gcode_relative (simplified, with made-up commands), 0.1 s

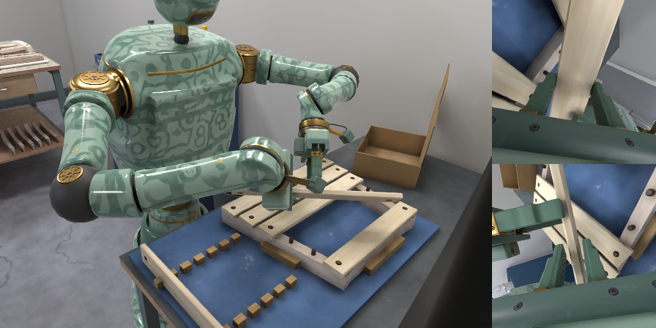R 506 -35 181, -16 73 -66, 46 -54 -71, 24. L 530 17 175, 46 -54 -71, 46 -53 71, 49. Base. Camera 867 -571 605, -59 64 -49, 72 69 2

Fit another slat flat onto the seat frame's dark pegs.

T1 G91 G1 X0.4 Y-2.2 Z2.3
T2 G91 G1 X0.0 Y0.0 Z0.0 A0.0 B0.0 C0.0 S38.0
